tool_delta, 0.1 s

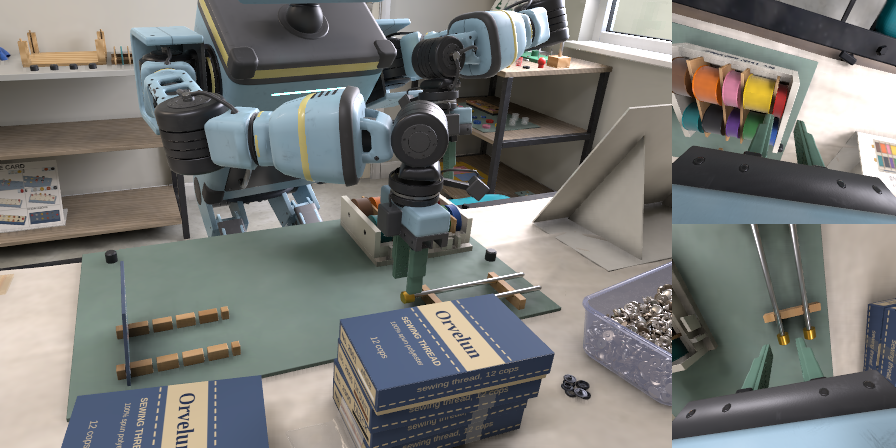R 110 398 655, 1 100 0, 34 0 -94, 34. L 198 352 939, 8 98 -19, 93 0 35, 30. Base. Camera 454, 1 44 90, 100 -2 0

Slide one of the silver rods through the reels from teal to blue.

R499500510 L500500500 B500500500
